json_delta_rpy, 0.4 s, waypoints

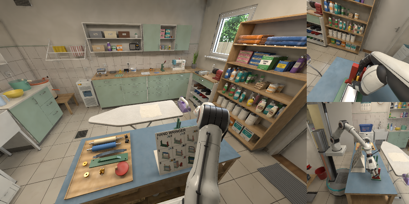R 664 -493 95, 34 -2 -94, -10 -100 -1, 19, tips 22 46 176, 33 87 178, 9 87 178, -15 61 79, -31 60 72. Base. Camera 30 135 816, 83 -18 -53, -21 -98 0

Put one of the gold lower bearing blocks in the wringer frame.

{"arm": {"position": {"x": 0.1, "y": 0.7, "z": -21.6}, "rotation": {"roll": -0.1, "pitch": -0.1, "yaw": -0.1}, "grip": 0.03, "thumb": {"thumb_x": 1.7, "thumb_y": 14.9, "thumb_z": -4.5}, "index": {"index_x": -0.4, "index_y": -7.4, "index_z": -1.7}, "middle": {"middle_x": -0.4, "middle_y": -7.3, "middle_z": -2.9}, "ring": {"ring_x": 0.5, "ring_y": -0.2, "ring_z": 0.0}, "little": {"little_x": 0.9, "little_y": -0.6, "little_z": -0.2}}, "base": {"forward": 0.1, "left": 0.1, "turn_left": 0.0}}
